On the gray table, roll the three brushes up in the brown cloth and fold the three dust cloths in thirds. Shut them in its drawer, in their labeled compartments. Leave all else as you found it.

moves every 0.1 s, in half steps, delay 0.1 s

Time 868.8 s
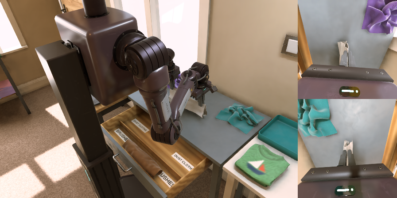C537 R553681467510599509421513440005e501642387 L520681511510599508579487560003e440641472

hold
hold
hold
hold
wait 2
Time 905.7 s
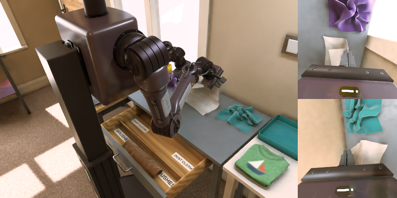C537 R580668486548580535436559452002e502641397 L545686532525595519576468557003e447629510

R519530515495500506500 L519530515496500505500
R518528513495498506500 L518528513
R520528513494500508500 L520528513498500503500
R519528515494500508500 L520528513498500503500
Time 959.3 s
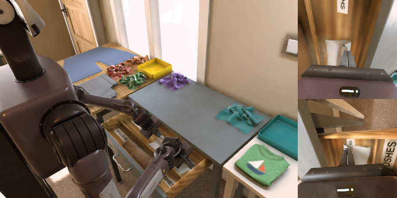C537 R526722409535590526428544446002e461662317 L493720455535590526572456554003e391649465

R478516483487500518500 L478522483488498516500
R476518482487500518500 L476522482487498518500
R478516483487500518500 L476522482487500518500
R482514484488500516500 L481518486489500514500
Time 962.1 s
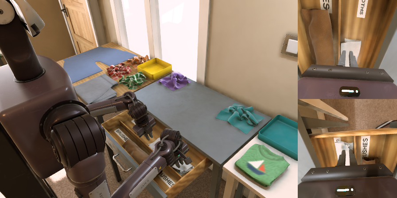C537 R515713401517598513422521441011e449663323 L481713446517598512578479559011e392660442

hold
hold
hold
R498512509498500503497 L502512501498500503497
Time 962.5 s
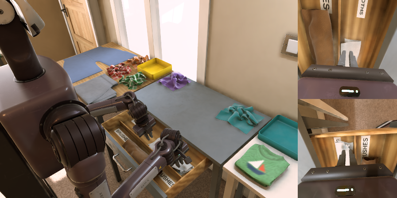C537 R515713401517598513422521441011e450663324 L481713446517598513578479559011e392660442

R497524520494500505500 L506526505495500506505
R498528526492500507500 L510532507495500506500
R498528526494500508500 L509534504495500506500
R495528526495500506500 L508532503495500506500
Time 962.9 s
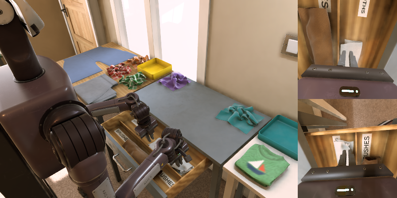C537 R515718405512599509421515440006e454664330 L483719448512599510579485559007e396659445

R495528524495500506500 L508530503494498505500
R497528518496502505500 L506528502495500504500
R498526513498500503500 L505526504498500503500
R500526510498500503504 L506526505498500503500
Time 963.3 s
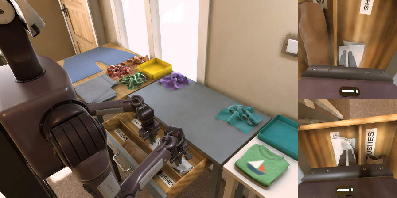C537 R515724410508600506420510440006e457663334 L485725448508599506579490560006e400657446

R500524510498500503504 L506526502498500503500
R500522503499500502504 L502522501
R501516496500500500504 L500516500
R499508494500500500497 L497510500
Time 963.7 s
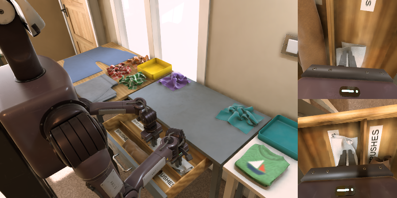C537 R515730412506600504420507440006e460663337 L486731449506600504579493560006e402656448

R500502497500500500497
L498498499500500500497
hold
hold
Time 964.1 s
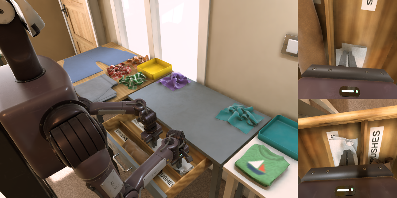C537 R515731411506600504420507440000e460663337 L486733449506600504580493560006e402656449

L498498499500500500507
hold
hold
hold
hold
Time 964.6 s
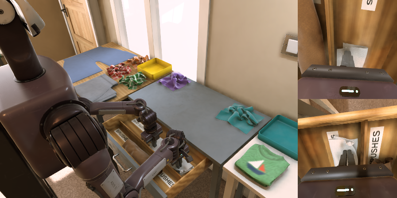C537 R515731411506600504420507440004e460663337 L486732449505600504579493560000e402656449

hold
R501500488
R504500481
R507498478
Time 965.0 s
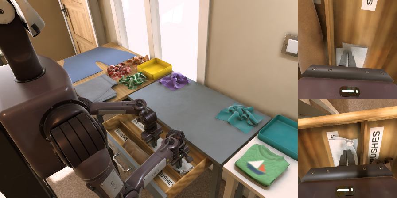C537 R516732410506600504420507440004e459663336 L486733449505600504580493560004e402656449

R507498478
R504500478502500501500
R504500481
R504498481
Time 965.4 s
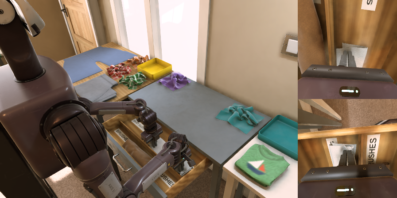C537 R517732405505600505420507440004e458663334 L486733449505600504580493560004e402656449

R503500480
R503500480
R504498481
R506498482
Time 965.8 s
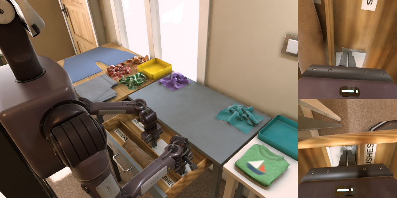C537 R518732402505600505420507440004e457663332 L486733449505600504580493560004e402656449

R507498480
R507496480
R508494483
R506486489501500498500
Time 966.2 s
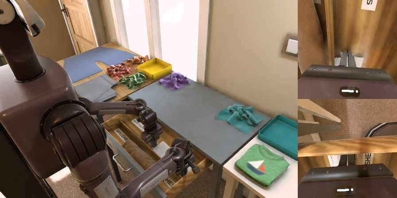C537 R520731397505600504420507440004e455664331 L486733449505600504580493560004e402656449

R501478496502500497500
R501474498502500494500
R501474498
R497476500502500497500
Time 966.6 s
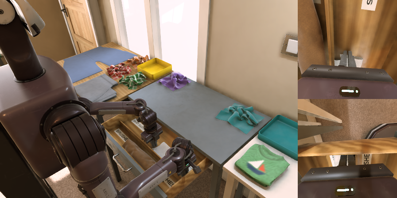C537 R521727396508600506421510440004e454664329 L486732449505600504580493560004e402656449

R492478507
R491480508501500498500
R494480508501500498500
R492478507501500498500
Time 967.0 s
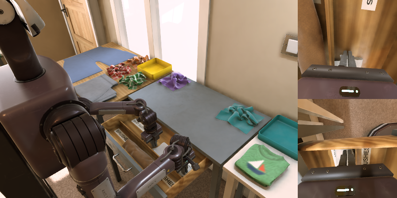C537 R520722398509599507421512440004e453664329 L486733449505600504580493560004e402656449

R491478508501500498500
R492480507
R492482507501500498500
R495488504
